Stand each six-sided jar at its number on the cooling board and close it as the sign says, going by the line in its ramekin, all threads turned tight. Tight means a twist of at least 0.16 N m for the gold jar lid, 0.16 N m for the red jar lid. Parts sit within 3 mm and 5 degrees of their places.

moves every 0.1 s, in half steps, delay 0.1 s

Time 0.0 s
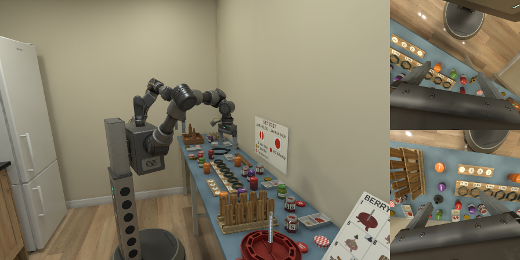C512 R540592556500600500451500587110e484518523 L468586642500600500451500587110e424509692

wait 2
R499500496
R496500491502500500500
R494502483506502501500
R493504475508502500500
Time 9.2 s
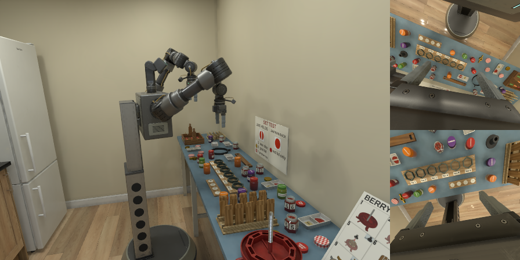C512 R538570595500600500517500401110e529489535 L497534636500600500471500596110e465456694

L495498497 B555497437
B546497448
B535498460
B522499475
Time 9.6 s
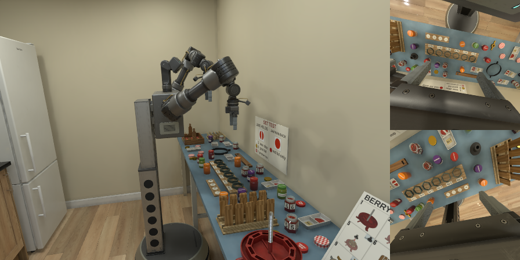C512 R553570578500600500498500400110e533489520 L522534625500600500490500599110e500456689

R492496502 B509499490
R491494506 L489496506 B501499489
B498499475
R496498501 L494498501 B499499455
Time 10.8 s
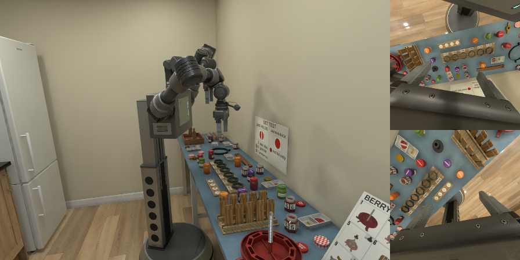C512 R530570540500600500460500408110e491489494 L519534596500600500528500596110e524456663

R504500501 L504500501
hold
R501498506
hold
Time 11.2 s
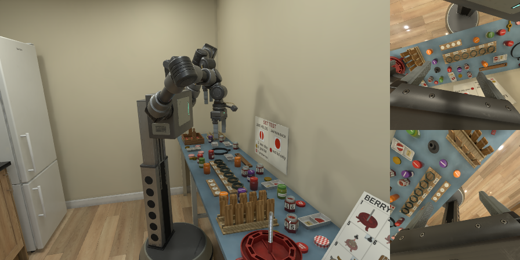C512 R528570538500600500458500409110e487489493 L518534594500600500531500595110e525456661

hold
hold
hold
hold
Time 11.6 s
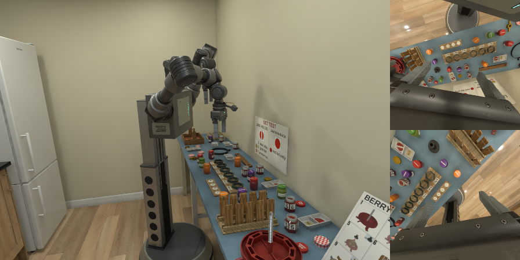C512 R528570538500600500458500409110e487489493 L518534594500600500531500595110e525456661

hold
R498524509500510500460e506496507 L512510520500478498460 B500500500
R498554517500520500460e521506510 L525522538500454498460
R498582527500530500460e545532511 L537534556500432498460
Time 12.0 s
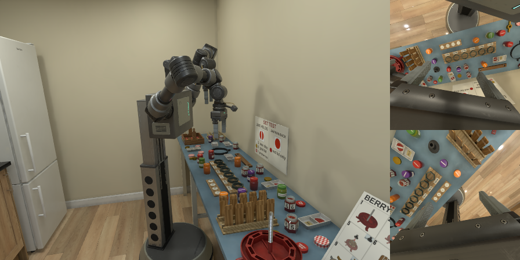C512 R528572539500600500456500410110e487489494 L519534596501600500525500597110e526456662

R499602535500538500460e561552509 L547540568499418496468
R498612537500542500460e571566515 L551542573501414496500
R493616536500542500460 L547542574503412495500
R491616535500542500460 L540542573503412495500
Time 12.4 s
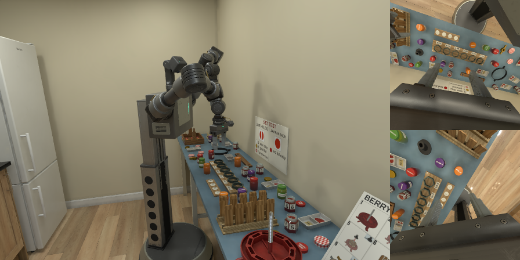C512 R528592545500600500434500425060e499499496 L528542609503600501470500595069e537461672

R493614534500542500470 L538540572503412495500
R495616534500542498500 L540542573503410497500e535524550
R495616534500540498500 L541542575504410499500e531524551
R495616534500538500500 L539542576506412499500e532530552
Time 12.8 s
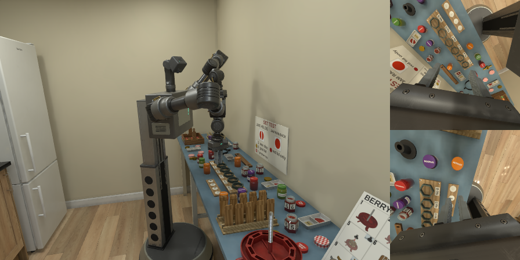C512 R526617553500600500414500449016e514518502 L537551624504600505418500557068e546466682

R495616532500538500500 L537540576506412499500e530534555
R494608528500534498500 L534540574506412499500e529534559
R495600526502528498500 L534540574506412499500e526536564
R496586517500520500500 L533542575504412501500e523540567
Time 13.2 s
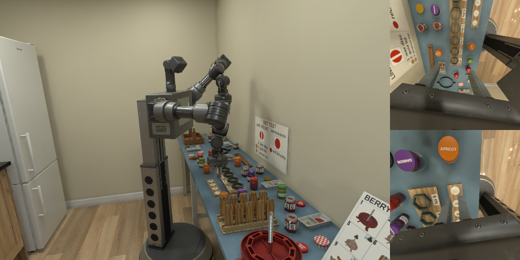C512 R525642559500600500403500474016e522540508 L545560640499600510400499495068e553473695

R498570511500514500500 L533542575504410501500
R499546506 L531540575505412503500e510538574
R498530502 L530540573505412503500e496528575
R500514500 L528540572503412503500e493534579
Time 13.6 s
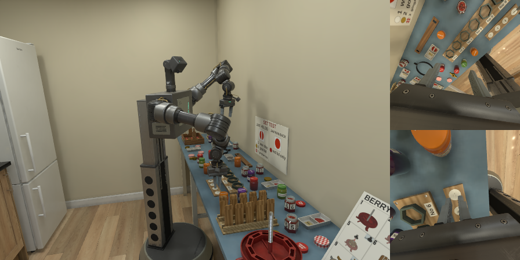C512 R525657562499600500401499485016e523553512 L552570656491599510424499435068e557482710

L528540572503414503500e493546583
L529542576503412503500
R500500500500502500500 L528542574503412503500
L530542573501412504500
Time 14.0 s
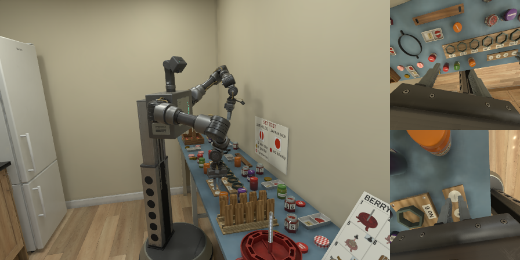C512 R525659562500600500401500485016e522555512 L559578672483599503480499402068e555492728

L528540572501414504500e468558589
L526540572499412504500e459558585
L528540572498412502500e454564582
L528540574498414502500e451572576
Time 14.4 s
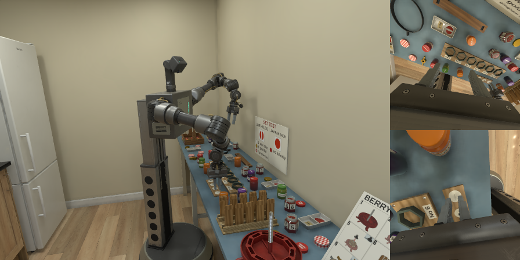C512 R525659562500600500401500486016e522555512 L566588689482598489551500414068e547509752

L528542574498412502500
L528542574498412502500
L528540574496414501500
L527540576496414501500
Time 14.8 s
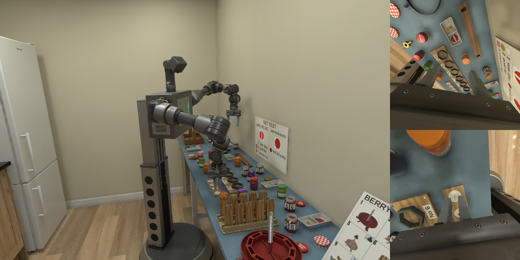C512 R525659562500600500401500486016e522555512 L571596703489597479590500456068e538520763

L527540576496412501500
L527542578498412498500
L528542580498412498500
L528542582498410498500
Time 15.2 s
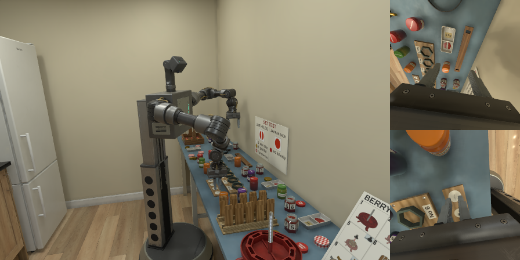C512 R525659562500600500401500486016e522555512 L577605720505596473598501519068e524534772

L526542582497412497500e447534520
L524544585499412496500e450526517
L522544585499412496500e462516512
L522548585499412496500e469514509
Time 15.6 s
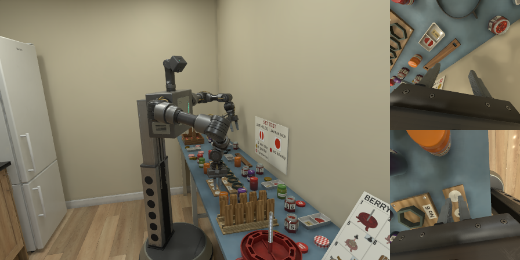C512 R525659562500600500401500486016e522555512 L583615738522595480566501575068e513542777

L522548585499412494500e480512504
L521550586501414494500e492506502
L517554586501414494500e510494498
L514560585503416495500e528482496
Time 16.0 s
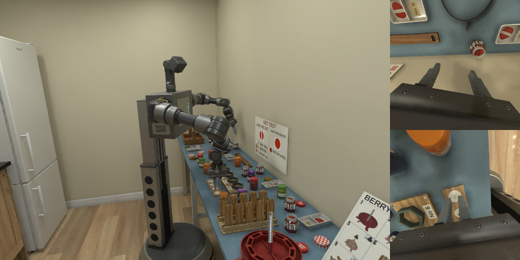C512 R525659562500600500401500486016e522555512 L587625757532595497507501600068e509545778

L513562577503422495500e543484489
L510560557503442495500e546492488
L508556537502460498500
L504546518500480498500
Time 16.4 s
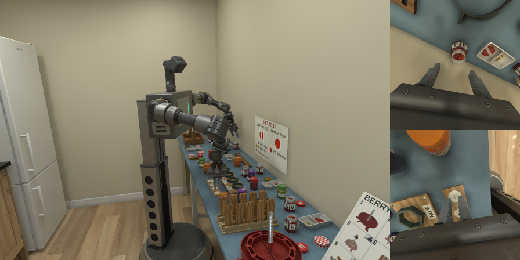C512 R525659562500600500401500486016e522555512 L589638773531594517453500588068e516542776

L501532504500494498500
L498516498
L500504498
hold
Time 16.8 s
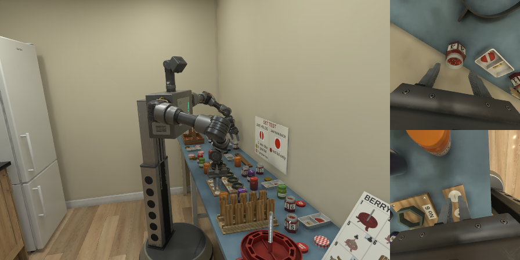C512 R525659562500600500401500486016e522555512 L589646776530593520445500583068e521542774

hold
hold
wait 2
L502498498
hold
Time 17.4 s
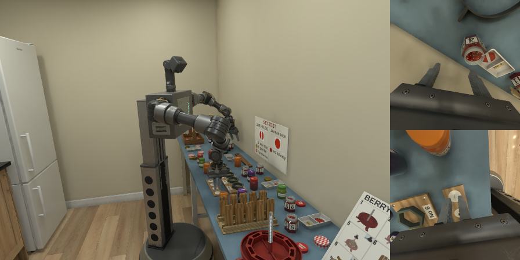C512 R525659562500600500401500486016e522555512 L589646776530593519445500584068e521542774

hold
hold
R500512502 L482484504
R500524502 L465470508500502500500
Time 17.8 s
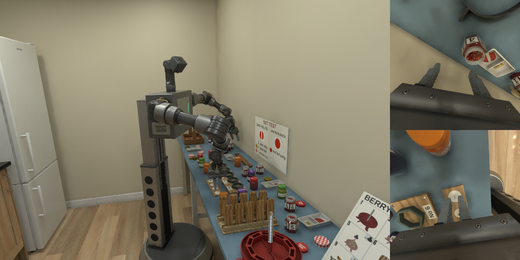C512 R525659562500600500401500486016e522555512 L590645775530593519445500584068e521542774

R498524502 L448482513
R496516501 L446502514502502500500
L461518508
L484520503
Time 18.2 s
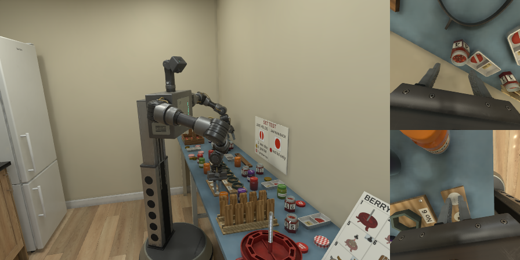C512 R524664563500600500401500486016e522559513 L579643778531593520446500584068e510543778

L496516501
R502500500
hold
hold
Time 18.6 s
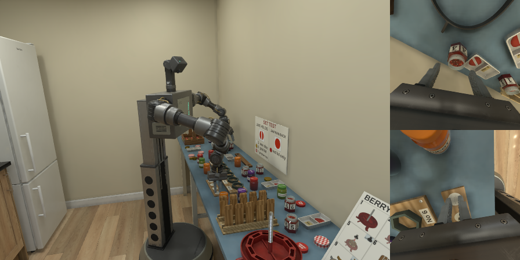C512 R525664563500600500401500486016e522559512 L578646778531593520446500584068e509543778

hold
hold
R500500500500500500484 L500518500
L498538500
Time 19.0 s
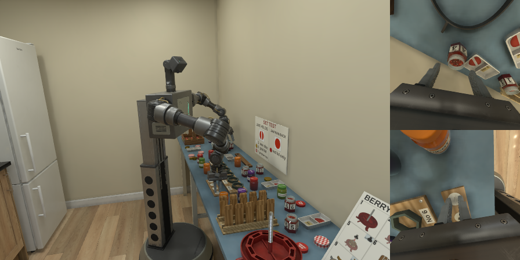C512 R525664563500600500401500486016e522559512 L578647778531593520446500584068e510543778

L496548501
L498546500
L498538500
L500524498
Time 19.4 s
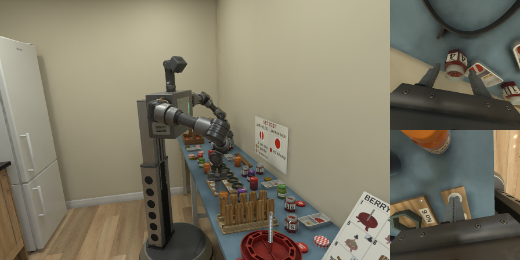C512 R525664563500600500401500486000e522559512 L578656779531593520446500584068e516543776

L500510500
hold
hold
hold
L500500500500500500472
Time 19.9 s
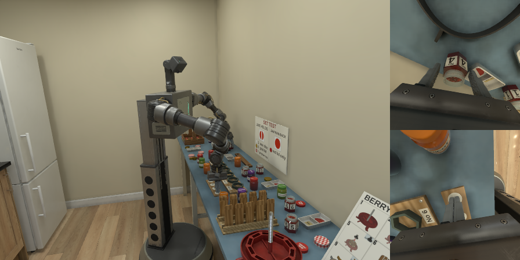C512 R525664563500600500401500486000e522559512 L578658779531593520446500584068e519544775

hold
hold
hold
hold
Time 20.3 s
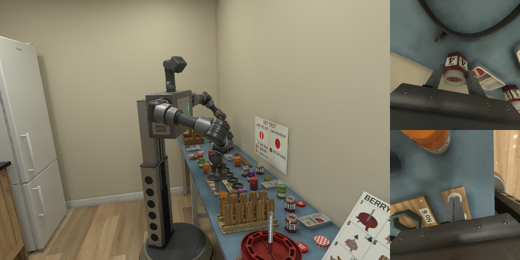C512 R525664563500600500401500486000e522559512 L578658779531593520446500584052e519544775

hold
L499484496
L499456494498502500500
L503430477500506500500
L505412446500512500500e460486515
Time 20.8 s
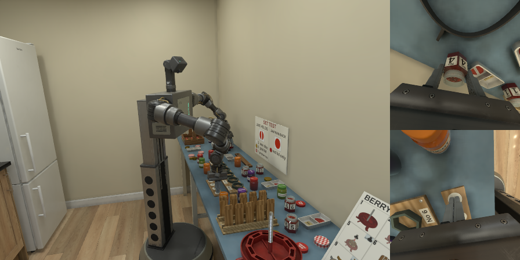C512 R525664563500600500401500486000e522559512 L578654778530593519447500585052e515543776

L508418414500520500500
L509438392500528500500
L510462377500530500500
L507480370500532500500
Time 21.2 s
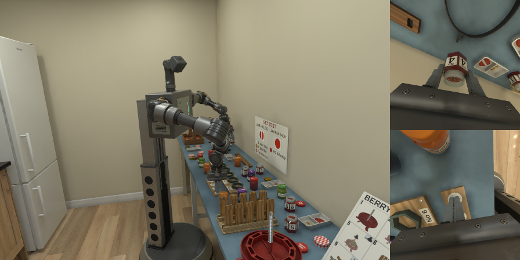C512 R525664563500600500401500486000e522559513 L579637759533593514462500592052e512541777

L502490369500532500500
L498494367500534500500
L494496366498534500500
L490498369498534500500
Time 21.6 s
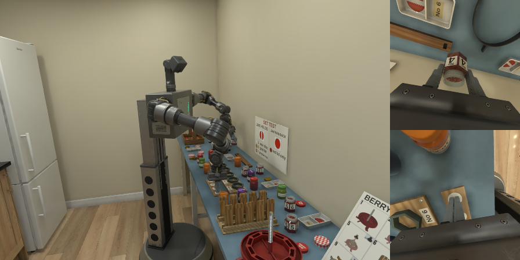C512 R525664563500600500401500486000e522559513 L580636735536593507482500598052e522541773

L488500370500532500500
L486498370500532500500
L484498368500534500500e597510428
L480498371500534500500e597508418
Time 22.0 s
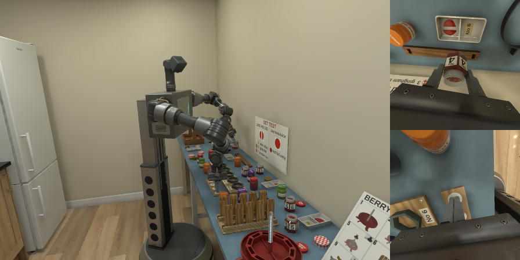C512 R525664563500600500401500486000e522559513 L577636707536593498506500600052e540543763

L476498370500534500500e598508403
L472498371498532500500e591504390
L469498374498532500500e583506384
L467498374500534500500
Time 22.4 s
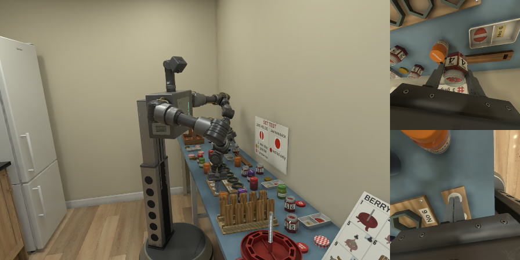C512 R525664563500600500401500486000e522559512 L572636679535593489530500595052e560545742

L463500375500534500500
L461502375500532500500
L457506378500532500500
L453508379500532500500e527514359
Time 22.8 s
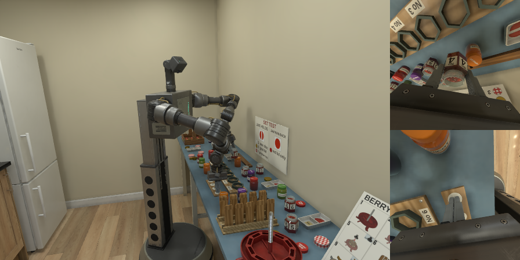C512 R525664563500600500401500486000e522559512 L564636652531593481553500585052e574548713

L452514381498532500500e513516370
L454520393498528500500
L458528409500524500500
L467534433500518500500
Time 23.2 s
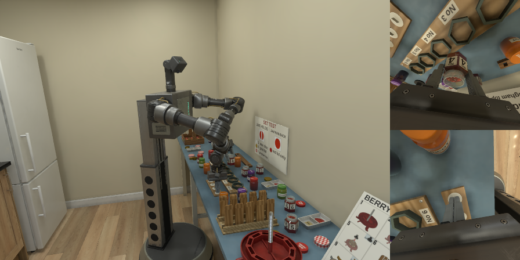C512 R525664563500600500401500486000e522559512 L555640628526593474570500571052e578552686

L481536459498512500500
L492532483498506500500
L498522498
hold
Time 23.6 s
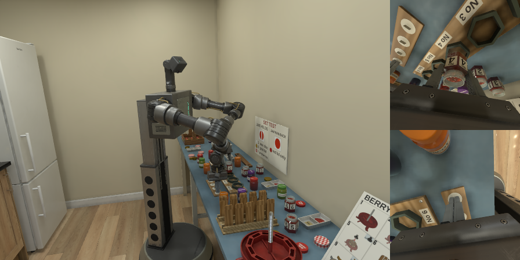C512 R525664563500600500401500486000e522559512 L550647617523593472577500564052e576560677

hold
hold
hold
L498512500
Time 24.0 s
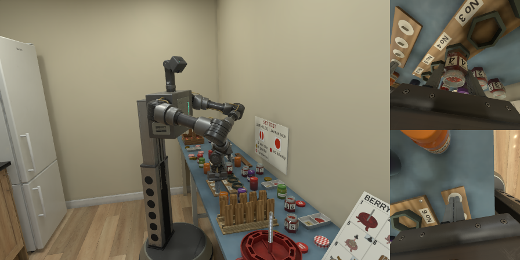C512 R525664563500600500401500486000e522559512 L550648618523593472577500564052e575562678

L498524500
L498526500
L498522500
L500512500
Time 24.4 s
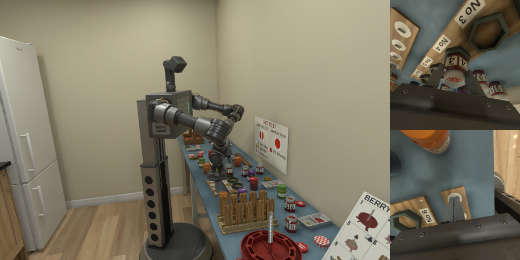C512 R525664563500600500401500486000e522559512 L549652618523593472577500564052e575565679

hold
L498498500
hold
L500500500502500500517
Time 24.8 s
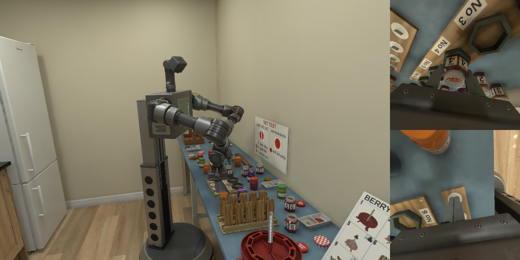C512 R525664563500600500401500486000e522559512 L549654618523593472577500564052e574567680

hold
L500500500500500500500
hold
R500496502 L498494500
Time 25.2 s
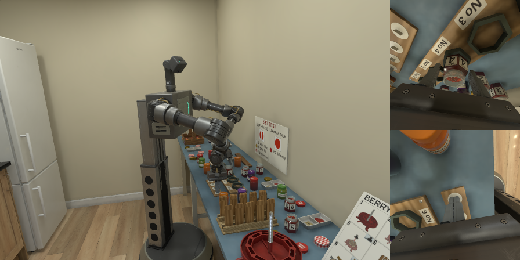C512 R525664563500600500401500486000e522559512 L549654617523593473577500564069e574567679

R504472509500504500500 L500468500e509466486
R509446523500514500500 L501438504
R524430552500536500500 L503412522502500502500
R537428586500558500500 L507402550505498505500
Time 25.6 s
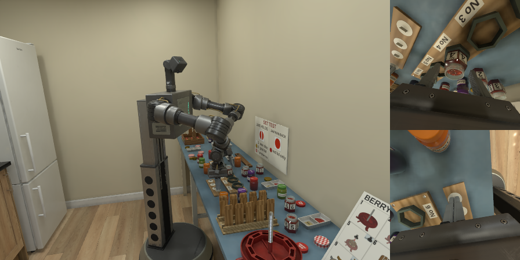C512 R526658565500600500400500490000e524555514 L550647618523593472577500564069e576560677

R546434607500570500500e549462594 L515428589508498507500
R549442614498574500500e547464602 L520464621510496510500
R552452618498578500500 L523492634513496512500
R552460618500580500500e530476610 L521506637513496512500
